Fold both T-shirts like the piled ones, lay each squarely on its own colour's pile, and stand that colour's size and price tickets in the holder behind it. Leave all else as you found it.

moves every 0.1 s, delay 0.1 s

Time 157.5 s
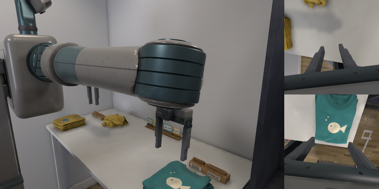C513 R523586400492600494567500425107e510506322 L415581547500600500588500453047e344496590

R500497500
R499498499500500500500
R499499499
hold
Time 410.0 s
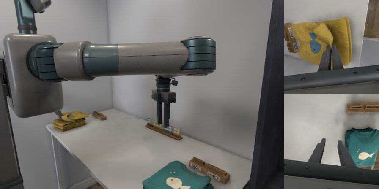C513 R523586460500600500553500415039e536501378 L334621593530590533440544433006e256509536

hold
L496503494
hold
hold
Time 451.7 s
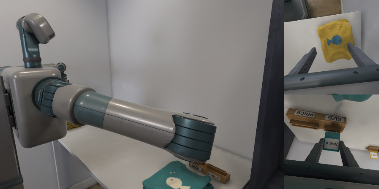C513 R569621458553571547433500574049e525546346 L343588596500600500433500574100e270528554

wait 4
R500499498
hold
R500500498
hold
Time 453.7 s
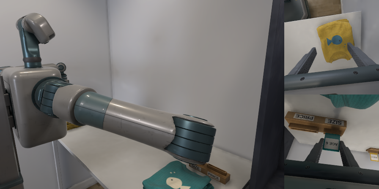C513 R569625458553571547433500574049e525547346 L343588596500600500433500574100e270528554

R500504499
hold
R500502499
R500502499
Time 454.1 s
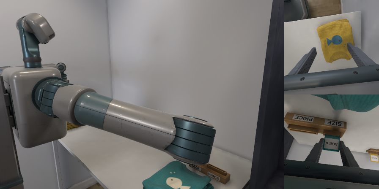C513 R569626458553571547433500574049e525548347 L343588596500600500433500574100e270528554

hold
hold
hold
hold
R499500499500500500513
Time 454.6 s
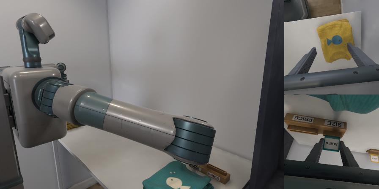C513 R569627458553571547433500574049e525548347 L343588596500600500433500574100e270528554

hold
hold
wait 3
R497492497
R495484494
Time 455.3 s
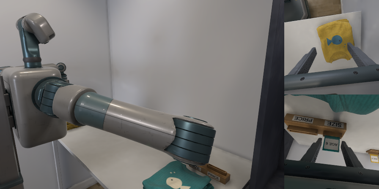C513 R569627458553571547433500574062e525548347 L343588596500600500433500574100e270528554

R492476492
R490473492
R490472492e495487489
R491474493e495488489
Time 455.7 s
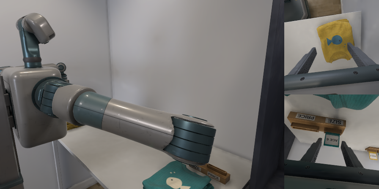C513 R567619455553571547433500574062e524545343 L343588596500600500433500574100e270528554

R494481495e497490493
hold
hold
hold
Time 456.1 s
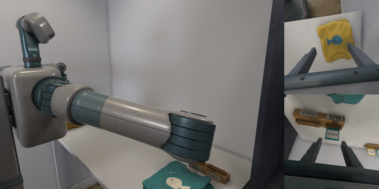C513 R565615454553571547433500574062e523542341 L343588596500600500433500574100e270527554

hold
R497498506500500500504
R493496514500500500506
R490495524
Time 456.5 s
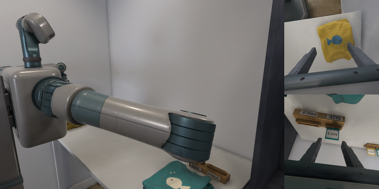C513 R565614455553571547433500574068e524542342 L343588596500600500433500574100e270527554

R488494530500500500504
R486493535
R484492539500500500503
R482492544e520503544
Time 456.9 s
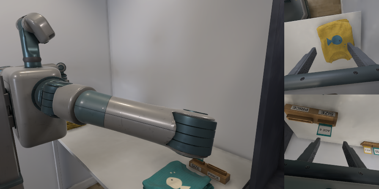C513 R561613464553571547433500574075e528544351 L343588596500600500433500574100e270527555

R481493549
R481495553
R482498557500500500503
R482501560
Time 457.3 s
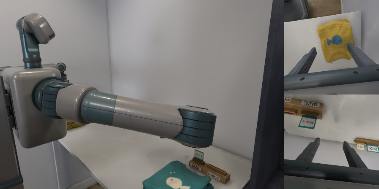C513 R555611479553571547433500574078e533546368 L343588596500600500433500574100e270528554

R481503562e513509568
R481503563
R480502564501500500504
R480503564
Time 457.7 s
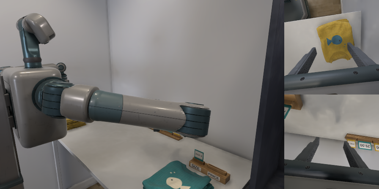C513 R548612502552571547433500574082e536549389 L343588596500600500433500574100e270527554

R480503564e499508569
R481503563
R482503561500500500503
R483503558
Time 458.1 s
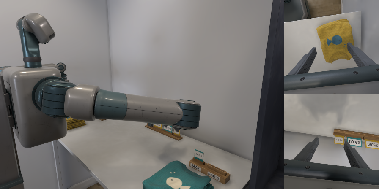C513 R542613519552571547433500574085e535552411 L343588596500600499433500574100e270528554

R486505555
R491510550e486509552
R496515545e486510544
R500518539e486511538
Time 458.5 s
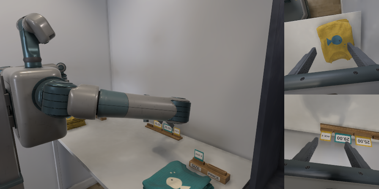C513 R537616537552571547433500575085e530555427 L343588596500600499433500574100e270527554

R501518535e486511533
R502516530e487511528
R501513525e488509524
R501509516e492505516
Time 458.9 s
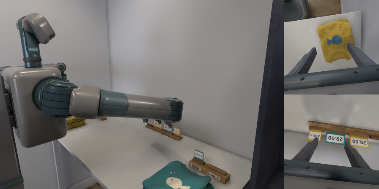C513 R537622548552571547433500574085e526558437 L343588596500600500433500574100e270527554

R500504508e495503510
R500501502
hold
hold
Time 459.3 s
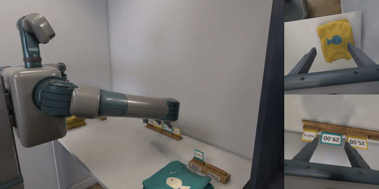C513 R537623551552571547433500574085e524559439 L343588596500600499433500574100e270527554

R500499499
R501501500
R503502501
R504504501
R505504501
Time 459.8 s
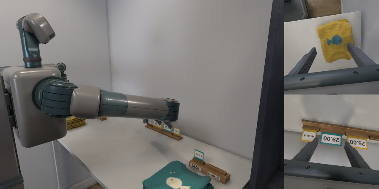C513 R538624552552571547433500574085e524559439 L343588596500600499433500574100e270527554

R504504501
R504504502
R504504503
R504505503
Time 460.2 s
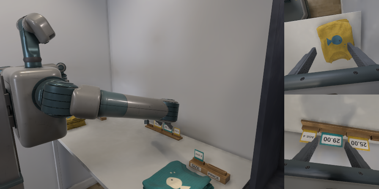C513 R539626553552571547433500574085e524560440 L343588596500600499433500574100e270527554

R504505502
R504505502
R504504502
R505504502
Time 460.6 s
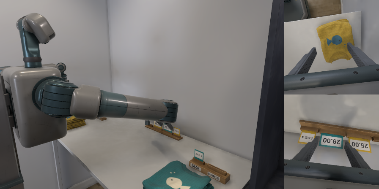C513 R541628554552571547433500574085e523561441 L343588596500600499433500574100e270527554

R504504503
R504504502
R504504502
R504504502
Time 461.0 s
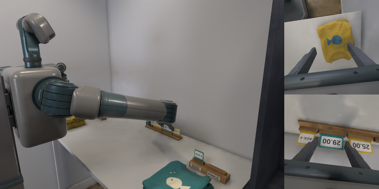C513 R542630555552571547433500574085e522562442 L343588596500600499433500574100e270527554

R503503502
hold
hold
hold
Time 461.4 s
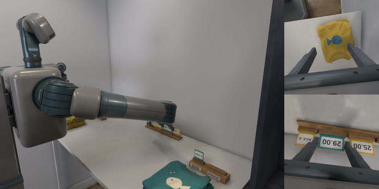C513 R543631556552571547433500574085e522562442 L343588596500600499433500574100e270527554

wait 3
R500499498
hold
hold
R500499498500500499496
hold
R499499498500500500496
hold
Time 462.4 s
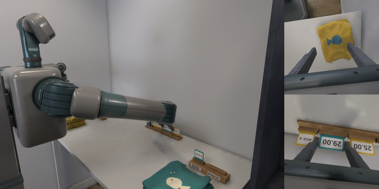C513 R543631556552571547433500574079e522563442 L343588596500600499433500574100e270527554

R499499499501500500496
R500499499
hold
hold
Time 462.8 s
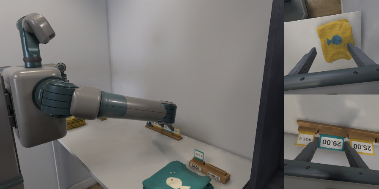C513 R543631556553571548433500574079e522563442 L343588596500600499433500574100e270527554

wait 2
R500496498
R500492498
R500488499
R500485499
R499485499
